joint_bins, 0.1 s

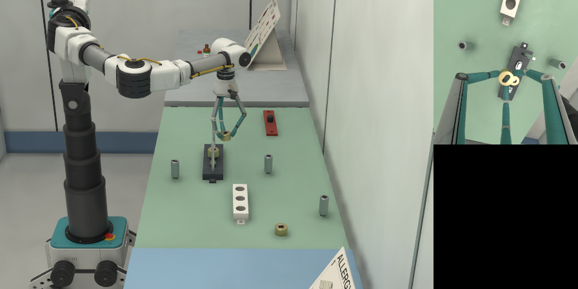R joints 81 52 -81 89 -97 91 49, 557 -253 139, 1 0 -100, -98 22 -1, 32, tips 0 -21 199, 20 12 199, -19 12 199. Torso joints 400. Base. Camera 522 -2314 1109, 0 90 -44, 100 0 0

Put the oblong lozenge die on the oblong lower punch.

128 133 124 134 128 124 116 25 128 128 128 128 128 128 128 128 128 128 128 128 128
